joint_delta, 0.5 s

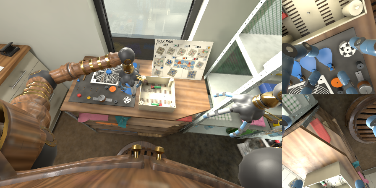R joints -69 -55 90 144 73 -109 -75, 366 -420 212, 9 15 -99, -25 96 12, 195, tips 0 -110 179, 109 0 179, 0 109 179, -109 0 179. L joints 47 63 -95 121 63 -99 94, 542 118 128, 2 0 -100, -94 -35 -1, 92, tips 0 70 179, 42 0 179, 0 -42 179, -42 0 179. Torso joints 412. Base. Head 6 60. Camera 101 5 819, 49 5 -87, 10 -100 0

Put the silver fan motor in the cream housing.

R498499501499500499501500t500500500i500500500m500500500r500500500 L727505460578501491523478t500476500i500500500m500500500r500500500 B500500500 E499500
